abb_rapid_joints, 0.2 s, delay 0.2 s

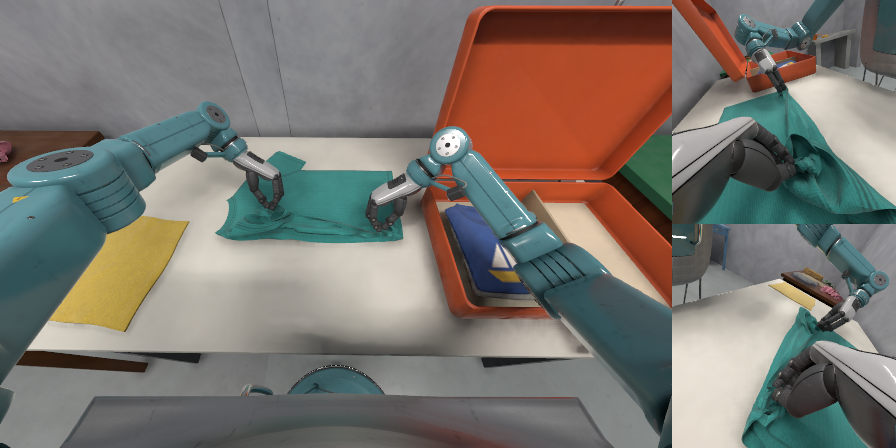R joints 56 24 -37 84 79 -94 -41, 492 -116 38, -25 0 -97, 9 100 -2, 0, tips 16 44 122, 22 57 125, 6 55 124. L joints 89 21 -92 34 129 -88 -67, 556 179 42, -44 0 -90, -9 99 5, 0, tips 16 -45 122, 21 -58 125, 4 -50 123. Torso joints 228. Base. Head 0 54. Camera 174 0 491, 58 0 -81, 0 -100 0
T_ROB_R: MoveAbsJ [55.7,24.0,-36.9,83.7,79.2,-93.5,-40.9], vmax, fine, tool0;
T_ROB_R: g_MoveTo 0.0;
T_ROB_R: Set_thumb [16.2,44.2,121.6];
T_ROB_R: Set_index [22.1,56.9,124.8];
T_ROB_R: Set_middle [5.8,54.5,123.7];
T_ROB_L: MoveAbsJ [88.7,20.7,-91.5,34.3,128.7,-88.2,-67.3], vmax, fine, tool0;
T_ROB_L: g_MoveTo 0.0;
T_ROB_L: Set_thumb [16.2,-44.7,122.4];
T_ROB_L: Set_index [20.6,-57.9,125.4];
T_ROB_L: Set_middle [4.1,-50.4,123.0];
Set_torso [227.8];
Set_base [0.0,0.0,0.0];
Set_head [0.1,54.5];

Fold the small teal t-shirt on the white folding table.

T_ROB_R: MoveAbsJ [56.1,23.9,-37.0,82.6,77.9,-91.9,-43.4], vmax, fine, tool0;
T_ROB_R: Set_thumb [20.8,77.0,101.5];
T_ROB_R: Set_index [19.1,31.2,111.4];
T_ROB_R: Set_middle [5.3,43.6,118.2];
T_ROB_L: MoveAbsJ [88.9,21.6,-90.8,36.0,126.9,-83.9,-69.5], vmax, fine, tool0;
T_ROB_L: Set_thumb [21.1,-78.6,101.1];
T_ROB_L: Set_index [19.5,-29.4,110.8];
T_ROB_L: Set_middle [4.5,-42.3,117.6];
Set_base [-0.1,0.3,0.0];
Set_head [-0.1,54.4];
